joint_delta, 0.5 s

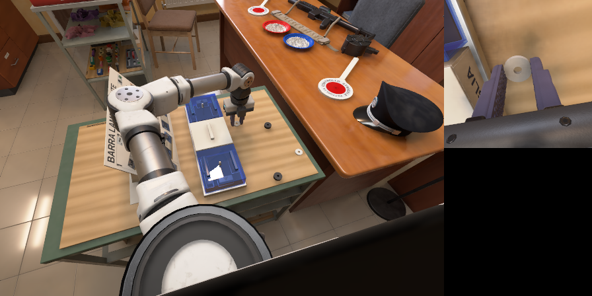R joints -21 90 102 90 90 78 -70, 749 -221 65, 1 0 -100, 1 -100 0, 28. Torso joints 609. Base. Camera 239 -18 669, 54 -15 -83, -26 -97 0

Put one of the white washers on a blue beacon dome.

R446558445447434562614496 B500500500
